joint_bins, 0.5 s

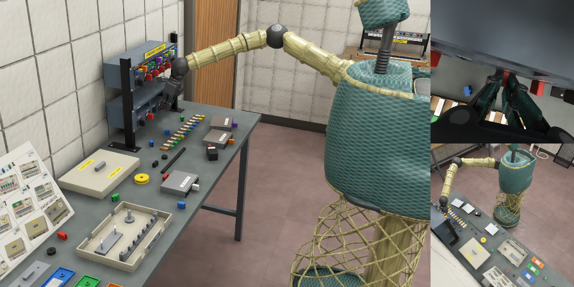R joints 108 26 55 71 -79 -55 42, 1009 -186 994, 36 0 -93, 1 -100 0, 11. Torso joints 671. Base. Camera 85 1637 1851, 30 -83 -46, -93 -35 4

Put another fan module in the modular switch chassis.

128 128 128 128 128 128 127 62 128 128 128 128
